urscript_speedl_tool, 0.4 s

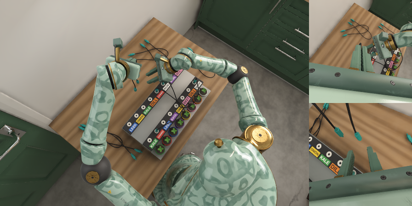R 18 871 425, -69 72 -9, -13 -1 99, 30. L -52 661 391, 24 70 67, 95 -2 -31, 2. Base. Camera 1030, 5 95 32, 100 -5 0

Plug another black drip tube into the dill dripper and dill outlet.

speedl(in_tool([0.000, 0.000, 0.000, 0.00, 0.00, 0.00]), a=5) # right
rq_move(184) # right
speedl(in_tool([0.000, 0.000, 0.000, 0.00, 0.00, 0.00]), a=5) # left
rq_move(247) # left
set_base([0.000, 0.000, 0.000])
